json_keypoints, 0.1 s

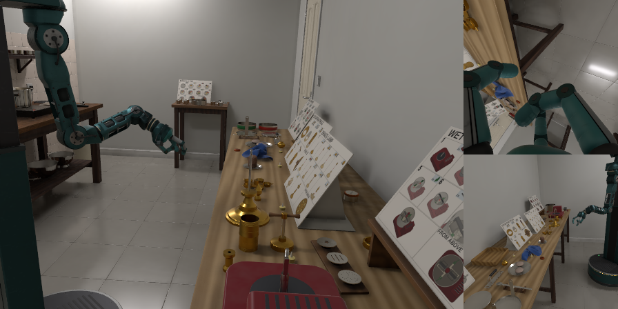R 521 -119 124, 53 -14 -83, -18 94 -28, 57, tips 0 -44 146, -19 -11 99, -39 22 153. Base. Camera -414 -1279 535, 72 64 -26, 67 -74 4
{"arm": {"points": [456.9, -102.1, 223.7, 527.9, -155.4, 134.3, 513.9, -83.2, 113.0], "thumb": [0.0, -43.7, 145.8], "index": [-18.7, -10.8, 99.1], "middle": [-38.5, 22.2, 152.7]}, "base": [0.0, 0.0, 0.000]}

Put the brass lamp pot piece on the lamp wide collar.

{"arm": {"points": [460.2, -101.4, 222.3, 530.7, -154.7, 132.6, 516.8, -82.9, 111.3], "thumb": [0.0, -43.8, 145.8], "index": [-18.6, -10.3, 99.3], "middle": [-38.2, 22.4, 153.2]}, "base": [30.7, 0.8, 0.057]}
